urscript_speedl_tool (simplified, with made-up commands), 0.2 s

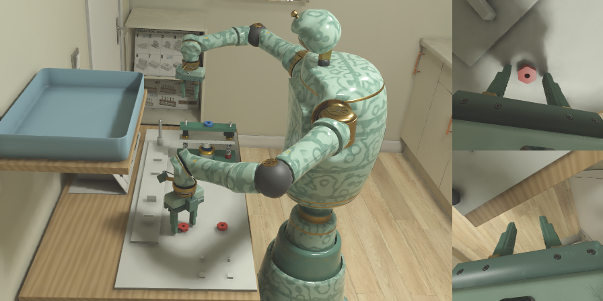R -94 823 1873, 1 100 1, -98 0 21, 42. L -64 933 1171, 0 100 0, 75 0 66, 56. Base. Camera 964, 3 50 87, 100 -7 0

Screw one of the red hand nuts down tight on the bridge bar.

right: speedl(in_tool([0.000, 0.000, 0.000, 0.00, 0.00, 0.00]), a=5)
right: rq_move(158)
left: speedl(in_tool([-0.001, 0.001, 0.010, 0.00, 0.00, 0.00]), a=5)
left: rq_move(125)
set_base([0.000, 0.000, 0.00])
